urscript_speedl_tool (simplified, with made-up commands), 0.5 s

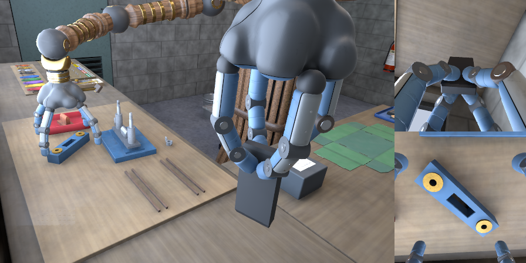R -387 433 801, 0 100 0, -21 0 -98, 190, tips 0 -105 179, 105 0 179, 0 104 179, -105 0 179. L 92 170 287, 0 100 1, 99 0 15, 17, tips 0 18 178, 17 3 177, -4 -18 178, -19 -4 177. Base. Camera 1362, 3 44 90, 100 -7 0

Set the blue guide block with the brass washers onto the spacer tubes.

right: speedl(in_tool([-0.001, 0.001, 0.025, 0.00, 0.00, 0.01]), a=5)
right: rq_move(26)
right: set_thumb([0.000, 0.020, 0.000])
right: set_index([-0.021, 0.000, -0.002])
right: set_middle([0.000, -0.018, -0.001])
right: set_ring([0.017, 0.000, 0.000])
left: speedl(in_tool([0.000, 0.000, 0.000, 0.00, 0.00, 0.00]), a=5)
left: rq_move(253)
left: set_thumb([0.000, 0.000, 0.000])
left: set_index([0.000, 0.000, 0.000])
left: set_middle([0.000, 0.000, 0.000])
left: set_ring([0.000, 0.000, 0.000])
set_base([0.000, 0.000, 0.000])
